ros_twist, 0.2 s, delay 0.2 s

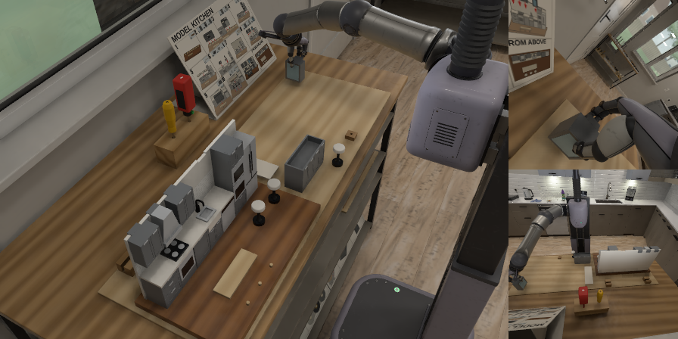R 605 -387 97, 0 0 -100, -9 -100 0, 40, tips 13 12 105, 20 64 105, 6 64 105, -8 35 47. Base. Camera -9 945 993, 37 -62 -69, -87 -48 -4

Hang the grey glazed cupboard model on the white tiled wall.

twist: {linear: {x: -0.001, y: 0.003, z: -0.002}, angular: {x: 0.00, y: 0.00, z: 0.00}}
gripper: {position: 0.026}
thumb: {thumb_x: 0.000, thumb_y: 0.000, thumb_z: 0.000}
index: {index_x: 0.000, index_y: 0.000, index_z: 0.000}
middle: {middle_x: 0.000, middle_y: 0.000, middle_z: 0.000}
ring: {ring_x: 0.000, ring_y: 0.000, ring_z: 0.000}
cmd_vel: {linear: {x: 0.000, y: 0.000}, angular: {z: 0.00}}
